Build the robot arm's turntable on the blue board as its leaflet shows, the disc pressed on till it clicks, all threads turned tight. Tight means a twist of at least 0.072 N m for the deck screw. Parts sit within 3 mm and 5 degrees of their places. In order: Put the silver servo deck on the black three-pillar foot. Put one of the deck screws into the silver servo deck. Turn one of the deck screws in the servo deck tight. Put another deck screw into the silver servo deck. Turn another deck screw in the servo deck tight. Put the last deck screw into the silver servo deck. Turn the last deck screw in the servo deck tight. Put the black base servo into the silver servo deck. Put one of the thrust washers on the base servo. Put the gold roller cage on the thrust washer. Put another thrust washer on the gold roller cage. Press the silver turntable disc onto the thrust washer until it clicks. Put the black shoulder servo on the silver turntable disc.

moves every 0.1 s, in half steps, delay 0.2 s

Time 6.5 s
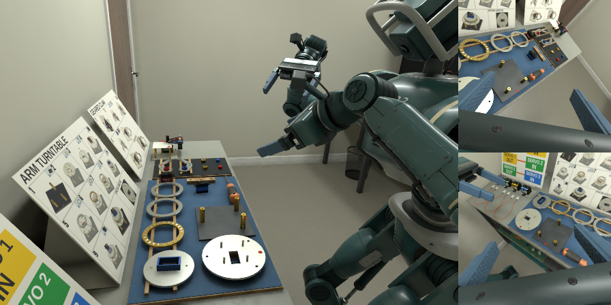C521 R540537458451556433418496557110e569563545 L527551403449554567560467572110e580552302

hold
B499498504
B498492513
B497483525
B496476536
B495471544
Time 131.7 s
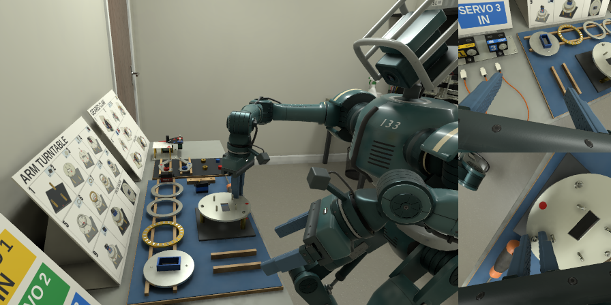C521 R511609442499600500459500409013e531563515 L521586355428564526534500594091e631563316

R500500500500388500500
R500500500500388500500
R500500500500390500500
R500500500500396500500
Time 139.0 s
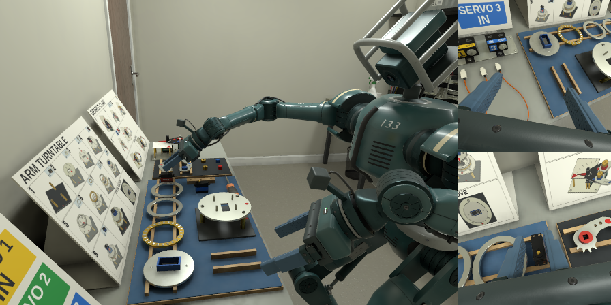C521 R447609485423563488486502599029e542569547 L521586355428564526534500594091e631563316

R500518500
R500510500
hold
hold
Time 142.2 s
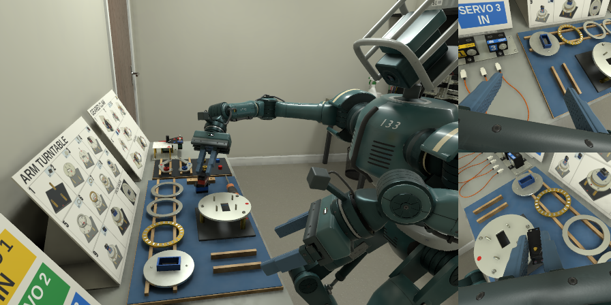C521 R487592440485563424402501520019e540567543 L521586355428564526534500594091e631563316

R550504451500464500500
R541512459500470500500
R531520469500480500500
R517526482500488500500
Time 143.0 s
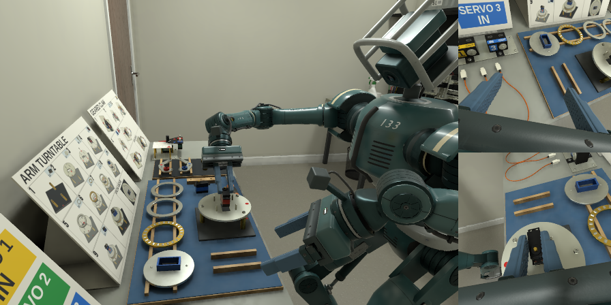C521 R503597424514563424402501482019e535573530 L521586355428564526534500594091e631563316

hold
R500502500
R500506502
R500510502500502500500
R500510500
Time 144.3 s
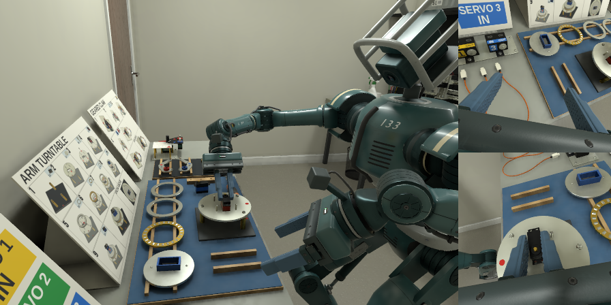C521 R503602424514563423402501483019e535575531 L521586355428564526534500594091e631563316

R500516500
R500522502
R500520500
R500516500
R500510500
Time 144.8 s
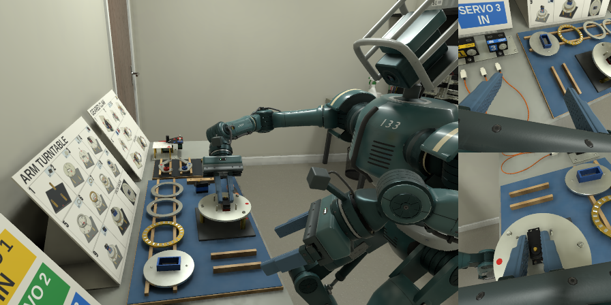C521 R503605424514563423401500483019e536577531 L521586355428564526534500594091e631563316

hold
R500506500502500499510
R500506500502500499509
hold
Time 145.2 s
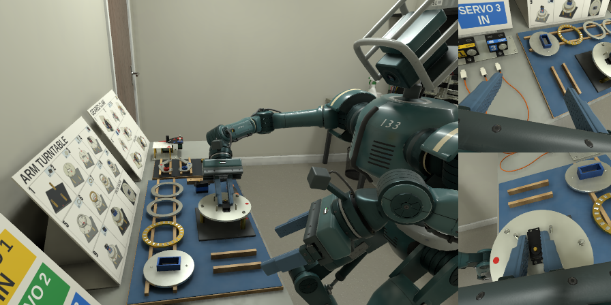C521 R503606424513563423401500483019e536577531 L521586355428564526534500594091e631563316

hold
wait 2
R500486502
R492468506500502500500
R477458519500508500500
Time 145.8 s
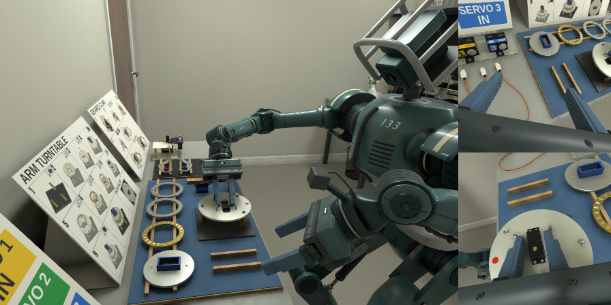C521 R503607424514563424401501483028e536577531 L521586355428564526534500594091e631563316

R458462535500512500540
R440474551500518500540e506480524
R424484561500522500540e510484527
R419494566498524500540e509492523
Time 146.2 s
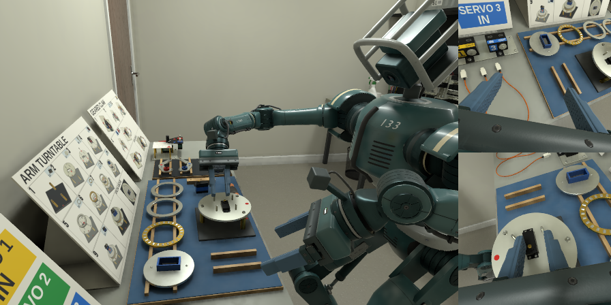C521 R498600428510563423401501488029e536574533 L521586355428564526534500594091e631563316

R419498568500524500540
R418500570500526500540
R418502570500526502540
R421514566500524502536
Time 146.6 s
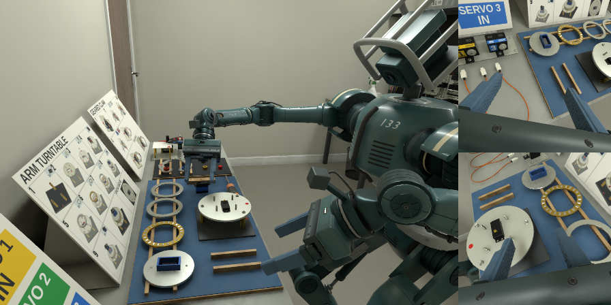C521 R478597444495563422400501508070e538571538 L521586355428564526534500594091e631562316

R426526562500522500500
R437544554500520500500
R447558546502516500500
R457558539502514500500
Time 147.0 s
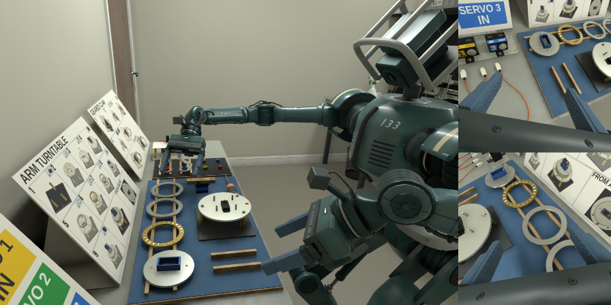C521 R462601458481562424403501525106e538573537 L521586355428564526534500594091e631562316

R468546527500510500500
R484526514
R495508505
hold
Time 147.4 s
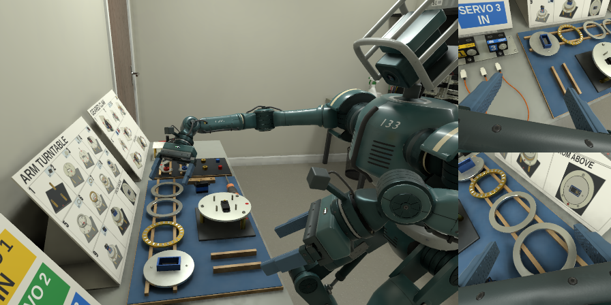C521 R454611465475562426406501533110e537576535 L521586355428564526534500594091e631562316

R500500498
hold
hold
R500514500
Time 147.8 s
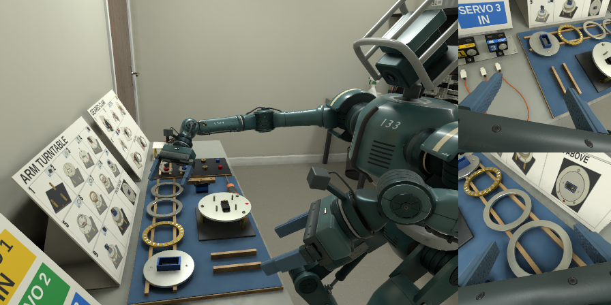C521 R453612465475562426406501533110e537577534 L521586355428564526534500594091e631562316

R500526500
R500528500
R500520500
hold
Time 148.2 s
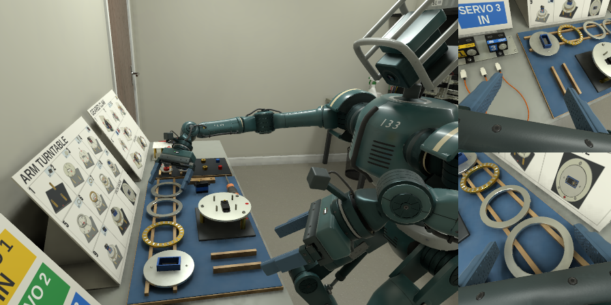C521 R453616465475562426406501533110e537579534 L521586355428564526534500594091e631562316

hold
R500500500
R500500500500500500460
R500500500500500500460
R500500500500500500460
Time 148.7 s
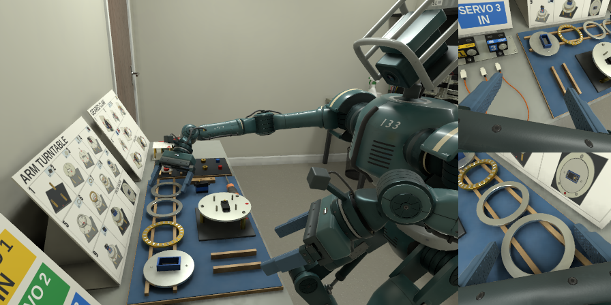C521 R453618465475562426406501533110e537580533 L521586355428564526534500594091e631562316

R500500500500500500490
R500492500500500500490
R500480500500500500490
R500458500
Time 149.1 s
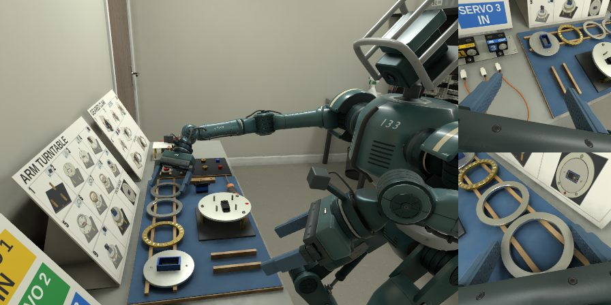C521 R453618465475562426406501533103e537579534 L521586355428564526534500594091e631562316

R500438498500498500500
R508428494500494500500
R521434483500494500500
R537450470500494500500
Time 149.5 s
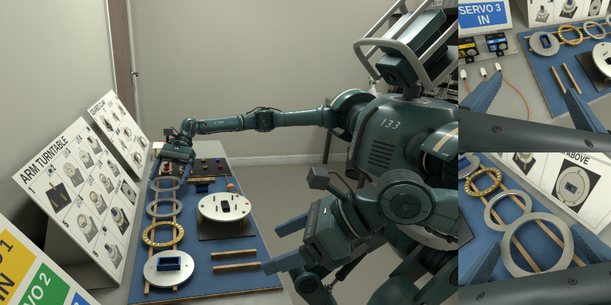C521 R453610465475563426406501533103e537576535 L521586355428564526534500594091e631562316

R555470454
R570488444498496500500
R578496437498494500500
R580498436500494500500e508490518
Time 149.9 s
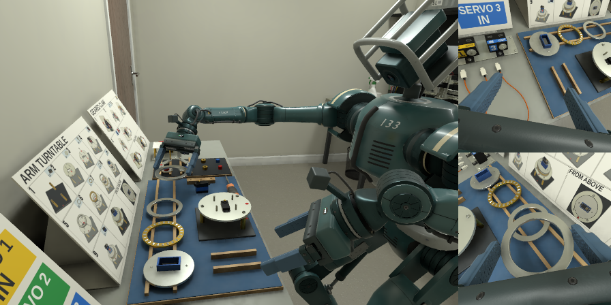C521 R461599459478563426404501529103e538571539 L521586355428564526534500594091e631562316

R581498434500494500500e503484511
R581498434
R581498434498494500500
R578500437
